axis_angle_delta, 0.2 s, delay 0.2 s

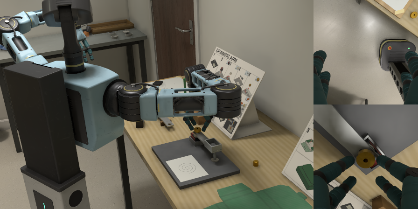R 443 -205 87, 7 3 -100, -32 95 0, 31, tips 18 -24 131, 19 23 131, -19 24 131, -19 -23 131. L 406 427 290, 0 0 -100, 0 -100 0, 112, tips 19 66 131, 19 -66 131, -19 -66 131, -19 66 131. Base. Camera -742 -1055 830, 68 61 -40, 64 -76 -8

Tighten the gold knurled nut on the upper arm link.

right position: -1.3 1.1 0.1; rotation: 0.00 0.00 1.00 57.7; gripper: 3.1; thumb: 0.0 0.0 0.0; index: 0.0 0.0 0.0; middle: 0.0 -0.1 0.0; ring: 0.0 0.0 0.0
left position: 0.0 0.0 0.0
base: 0.0 0.0 0.0
